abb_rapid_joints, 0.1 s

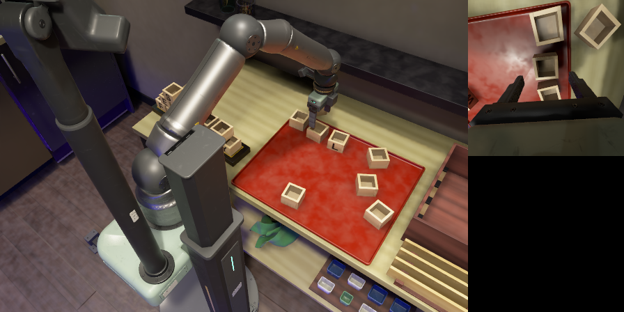R joints 101 46 -6 85 6 49 -107, -114 -577 884, 0 -1 -100, -5 -100 1, 84. Torso joints 526. Base. Camera -509 296 1795, 44 -47 -76, -78 -62 -7
MoveAbsJ [101.0,45.9,-6.2,85.1,6.3,48.9,-106.7], vmax, fine, tool0;
g_MoveTo 84.4;
Set_torso [525.8];
Set_base [0.0,0.0,0.0];

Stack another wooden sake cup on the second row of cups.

MoveAbsJ [100.8,48.7,-6.0,85.0,6.1,46.5,-106.8], vmax, fine, tool0;
Set_base [-0.1,0.0,0.0];
